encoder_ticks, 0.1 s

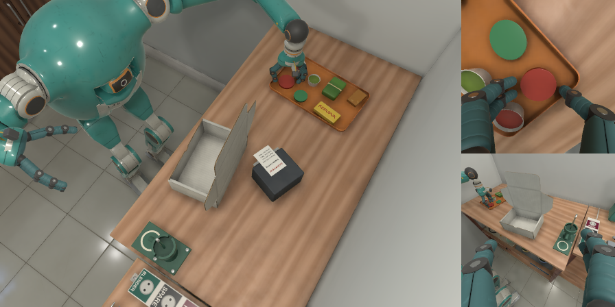R joints 22 80 66 134 -65 83 -77, 362 -278 1125, 62 57 -53, 68 -74 0, 126, tips 0 -75 146, 12 74 147, -12 74 147. L joints 59 86 -27 92 -93 94 -115, 501 458 826, 0 0 -100, -72 -70 0, 66, tips 0 42 146, 12 -41 147, -12 -41 147. Torso joints 374. Base. Camera 908 -279 1904, -30 31 -90, 74 67 -1
2301,2954,2797,3572,1313,2992,1168,126,0,-75,146,12,74,147,-12,74,147,2725,3026,1746,3096,988,3112,740,66,0,42,146,12,-41,147,-12,-41,147,374,0,0,2048

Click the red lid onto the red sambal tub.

2301,2954,2797,3572,1313,2992,1168,126,0,-75,146,12,74,147,-12,74,147,2724,3026,1746,3096,987,3111,740,67,0,42,146,12,-41,147,-12,-41,147,374,0,0,2048
